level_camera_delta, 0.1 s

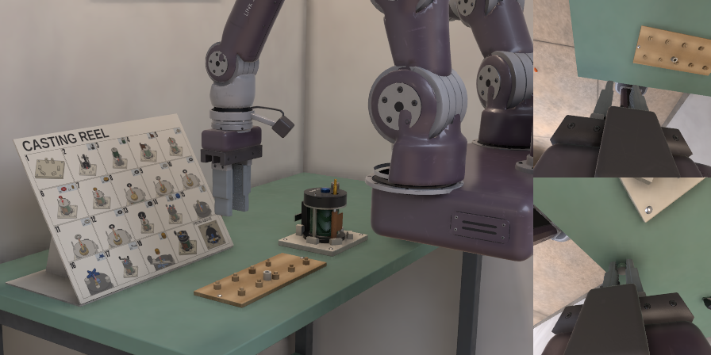R 299 473 1687, 0 100 -1, -48 1 88, 17. L -51 315 1256, 0 100 -1, 59 0 81, 32. Base. Camera 1348, 0 21 98, 100 -1 0

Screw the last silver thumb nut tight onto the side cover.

R487461496500473500495 L500500500 B500500500
